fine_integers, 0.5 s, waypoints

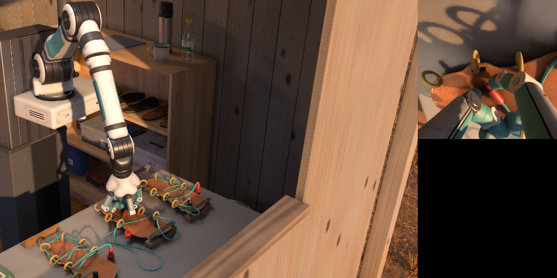R 515 -151 48, -8 18 -98, 37 -91 -19, 37, tips 0 25 107, 15 -5 147, 16 22 108, -16 22 108, -15 -5 146. Base. Camera 1419 -1240 975, -44 79 -43, 85 51 7
51475,-15059,4791,-28944,-5740,694,3701,0,2538,10684,1549,-494,14686,1583,2221,10833,-1610,2151,10797,-1516,-490,14627,0,0,0

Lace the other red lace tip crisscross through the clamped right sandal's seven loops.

52410,-16604,4901,-30101,-6323,287,3691,0,2454,10708,1492,-480,14672,1619,2142,10834,-1598,2147,10781,-1525,-505,14626,4,6,0
